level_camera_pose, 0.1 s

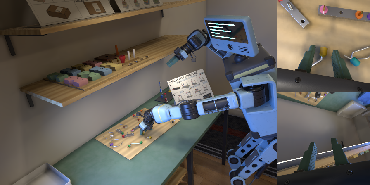R 149 403 1317, -82 57 -11, 11 -3 -99, 32. L -72 881 1299, -34 87 36, 71 -1 70, 36. Base. Camera 916, -5 40 92, 99 12 0
R537601579418557489511497401032 L482720575466587536571499570036 B500500500

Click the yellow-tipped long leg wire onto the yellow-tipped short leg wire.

L481723576466587536571499570036
